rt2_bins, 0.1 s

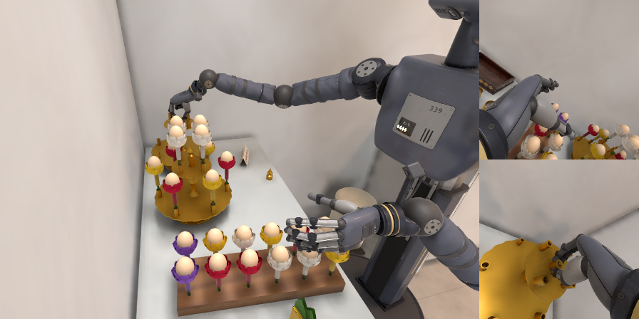R 613 -670 222, 6 -21 -98, 87 -47 15, 12, tips 15 31 124, 23 57 125, 5 58 125, -11 43 56, -22 42 51. L 547 88 325, 54 -83 -16, -84 -53 -10, 96, tips 15 12 123, 21 -106 124, 4 -106 125, -13 -107 122, -28 -104 102. Base. Camera 840 390 691, -37 -76 -53, -91 42 3

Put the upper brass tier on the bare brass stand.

0 128 128 126 128 128 128 255 128 128 128 128 128 128 128 128 128 128 128 128 128 128 128 128 128 128 128 128 128 0 128 128 128 128 128 128 128 128 128 128 128 128 128 128 128 128 128 128
